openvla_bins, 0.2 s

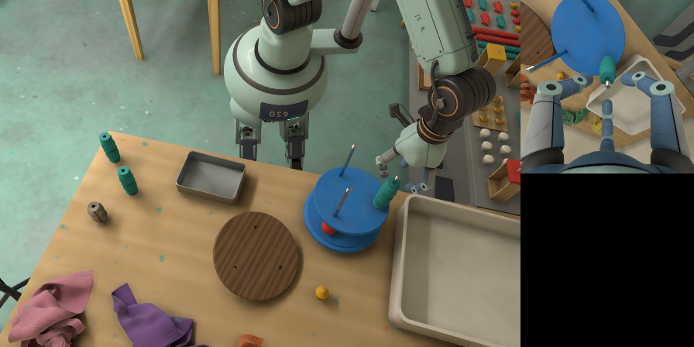R 301 1 829, -7 51 86, 100 5 6, 48, tips 0 -32 147, 27 16 146, -28 16 146. Base. Camera 962, 6 -52 -85

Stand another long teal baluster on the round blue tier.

117 116 114 126 136 144 87 128 128 128 128 128 128 128 128 128 128 128 128
